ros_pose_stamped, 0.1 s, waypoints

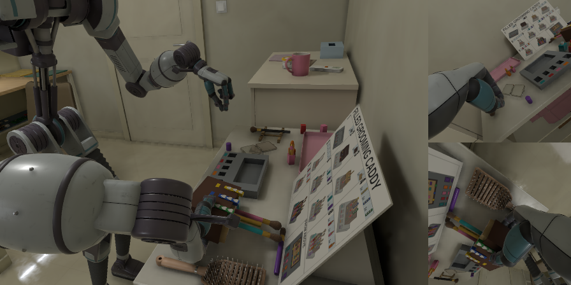R 655 -315 89, -5 97 -25, -20 -25 -95, 64, tips 22 16 153, 30 100 155, 6 101 155. L 534 249 153, 22 -4 -97, -96 17 -23, 0, tips 21 -49 153, 25 -66 155, 9 -54 86. Base. Camera 864 -794 528, -31 84 -44, 95 31 -7
right_pose: {position: {x: 0.6550, y: -0.3155, z: 0.0885}, orientation: {x: -0.787, y: 0.064, z: 0.082, w: 0.609}}
right_gripper: {position: 0.0640}
right_thumb: {thumb_x: 0.0218, thumb_y: 0.0161, thumb_z: 0.1533}
right_index: {index_x: 0.0298, index_y: 0.1003, index_z: 0.1546}
right_middle: {middle_x: 0.0059, middle_y: 0.1007, middle_z: 0.1546}
left_pose: {position: {x: 0.5335, y: 0.2491, z: 0.1529}, orientation: {x: -0.636, y: 0.763, z: -0.088, w: 0.074}}
left_gripper: {position: 0.0000}
left_thumb: {thumb_x: 0.0212, thumb_y: -0.0486, thumb_z: 0.1528}
left_index: {index_x: 0.0251, index_y: -0.0656, index_z: 0.1548}
left_middle: {middle_x: 0.0089, middle_y: -0.0543, middle_z: 0.0856}
base: {forward: 0.0000, left: 0.0000, turn_left: 0.000}

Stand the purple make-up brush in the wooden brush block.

right_pose: {position: {x: 0.6484, y: -0.3161, z: 0.0922}, orientation: {x: -0.788, y: 0.015, z: 0.035, w: 0.615}}
right_gripper: {position: 0.0497}
right_thumb: {thumb_x: 0.0241, thumb_y: 0.0531, thumb_z: 0.1453}
right_index: {index_x: 0.0290, index_y: 0.0758, index_z: 0.1504}
right_middle: {middle_x: 0.0057, middle_y: 0.0886, middle_z: 0.1514}
left_pose: {position: {x: 0.5330, y: 0.2490, z: 0.1536}, orientation: {x: -0.637, y: 0.762, z: -0.082, w: 0.078}}
left_thumb: {thumb_x: 0.0215, thumb_y: -0.0524, thumb_z: 0.1521}
left_index: {index_x: 0.0258, index_y: -0.0625, index_z: 0.1542}
left_middle: {middle_x: 0.0089, middle_y: -0.0543, middle_z: 0.0855}
base: {forward: -0.0005, left: -0.0006, turn_left: -0.001}
